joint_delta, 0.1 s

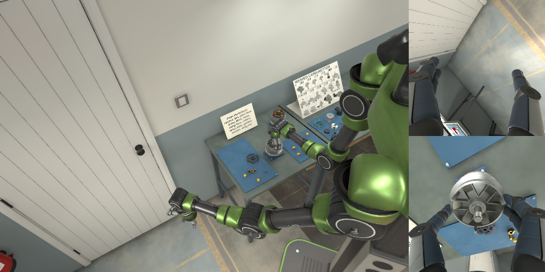R joints 35 1 87 -18 -51 -151, 443 -502 928, 1 0 -100, -54 84 -1, 87, tips 0 -52 146, 12 52 147, -12 52 146. L joints 0 38 50 0 -99 0, 727 220 1018, 48 0 -88, -88 0 -48, 126, tips 0 75 145, 12 -74 147, -12 -74 147. Torso joints 833. Base. Camera 211 614 2184, 40 -58 -71, -89 -43 -15

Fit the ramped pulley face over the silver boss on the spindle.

R500500498500502501485t500507500i500494500m500493500 L500500499500500500500 B500500500
